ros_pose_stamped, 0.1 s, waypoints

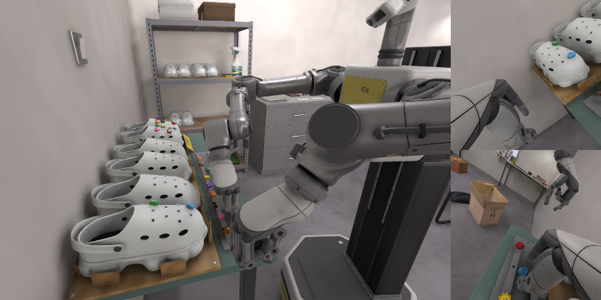R 552 206 20, -6 3 -100, -9 100 3, 9, tips 15 32 135, 16 67 136, 7 48 74, -11 44 65. L 527 450 108, 1 1 -100, -97 -23 -1, 15, tips 15 -29 135, 17 -72 135, 7 -47 81, -11 -44 71. Camera 586 733 430, -3 -92 -39, -100 3 -1
right_pose: {position: {x: 0.5523, y: 0.2060, z: 0.0196}, orientation: {x: 0.046, y: -0.998, z: -0.015, w: 0.031}}
right_gripper: {position: 0.0090}
right_thumb: {thumb_x: 0.0155, thumb_y: 0.0320, thumb_z: 0.1346}
right_index: {index_x: 0.0165, index_y: 0.0668, index_z: 0.1358}
right_middle: {middle_x: 0.0073, middle_y: 0.0475, middle_z: 0.0740}
right_ring: {ring_x: -0.0110, ring_y: 0.0438, ring_z: 0.0653}
left_pose: {position: {x: 0.5273, y: 0.4498, z: 0.1079}, orientation: {x: -0.783, y: 0.622, z: -0.003, w: 0.007}}
left_gripper: {position: 0.0151}
left_thumb: {thumb_x: 0.0149, thumb_y: -0.0285, thumb_z: 0.1347}
left_index: {index_x: 0.0168, index_y: -0.0723, index_z: 0.1350}
left_middle: {middle_x: 0.0068, middle_y: -0.0474, middle_z: 0.0806}
left_ring: {ring_x: -0.0110, ring_y: -0.0437, ring_z: 0.0710}

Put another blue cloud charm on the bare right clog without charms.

right_pose: {position: {x: 0.5515, y: 0.2063, z: 0.0429}, orientation: {x: 0.048, y: -0.998, z: -0.015, w: 0.032}}
right_gripper: {position: 0.0000}
right_thumb: {thumb_x: 0.0163, thumb_y: 0.0423, thumb_z: 0.1321}
right_index: {index_x: 0.0174, index_y: 0.0568, index_z: 0.1330}
right_middle: {middle_x: 0.0073, middle_y: 0.0476, middle_z: 0.0705}
right_ring: {ring_x: -0.0110, ring_y: 0.0449, ring_z: 0.0626}
left_pose: {position: {x: 0.5281, y: 0.4504, z: 0.1072}, orientation: {x: -0.783, y: 0.622, z: -0.003, w: 0.007}}
left_gripper: {position: 0.0145}
left_thumb: {thumb_x: 0.0150, thumb_y: -0.0286, thumb_z: 0.1348}
left_index: {index_x: 0.0166, index_y: -0.0727, index_z: 0.1351}
left_middle: {middle_x: 0.0066, middle_y: -0.0476, middle_z: 0.0803}
left_ring: {ring_x: -0.0110, ring_y: -0.0430, ring_z: 0.0710}
